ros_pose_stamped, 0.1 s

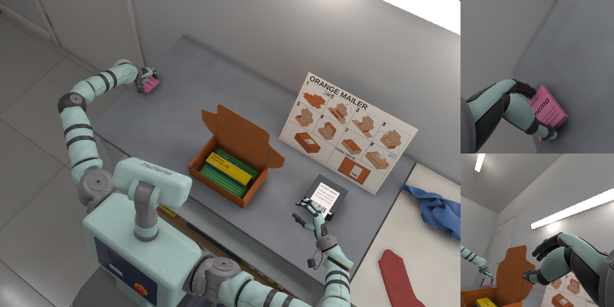R 425 -302 1024, 9 96 -26, 60 15 79, 30, tips 13 18 105, 18 61 105, 4 61 105. L 634 523 837, 1 13 -99, -100 6 0, 70, tips 13 2 105, 18 -81 105, 4 -81 105. Base. Camera -121 -403 2300, 40 27 -87, 57 -82 1
right_pose: {position: {x: 0.4254, y: -0.3017, z: 1.0236}, orientation: {x: -0.278, y: -0.743, z: -0.588, w: 0.157}}
right_gripper: {position: 0.0302}
right_thumb: {thumb_x: 0.0129, thumb_y: 0.0179, thumb_z: 0.1048}
right_index: {index_x: 0.0176, index_y: 0.0605, index_z: 0.1053}
right_middle: {middle_x: 0.0036, middle_y: 0.0608, middle_z: 0.1049}
left_pose: {position: {x: 0.6343, y: 0.5230, z: 0.8369}, orientation: {x: -0.685, y: 0.726, z: 0.045, w: 0.050}}
left_gripper: {position: 0.0700}
left_thumb: {thumb_x: 0.0130, thumb_y: 0.0016, thumb_z: 0.1049}
left_index: {index_x: 0.0179, index_y: -0.0807, index_z: 0.1052}
left_middle: {middle_x: 0.0037, middle_y: -0.0812, middle_z: 0.1052}
base: {forward: 0.0000, left: 0.0000, turn_left: 0.000}

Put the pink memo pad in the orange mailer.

right_pose: {position: {x: 0.4250, y: -0.3018, z: 1.0240}, orientation: {x: -0.278, y: -0.743, z: -0.589, w: 0.156}}
right_gripper: {position: 0.0299}
right_thumb: {thumb_x: 0.0130, thumb_y: 0.0180, thumb_z: 0.1048}
right_index: {index_x: 0.0175, index_y: 0.0601, index_z: 0.1054}
right_middle: {middle_x: 0.0036, middle_y: 0.0604, middle_z: 0.1054}
left_pose: {position: {x: 0.6221, y: 0.4998, z: 0.8670}, orientation: {x: -0.659, y: 0.749, z: 0.044, w: 0.051}}
left_gripper: {position: 0.0551}
left_thumb: {thumb_x: 0.0146, thumb_y: -0.0334, thumb_z: 0.1025}
left_index: {index_x: 0.0175, index_y: -0.0569, index_z: 0.1050}
left_middle: {middle_x: 0.0037, middle_y: -0.0683, middle_z: 0.1049}
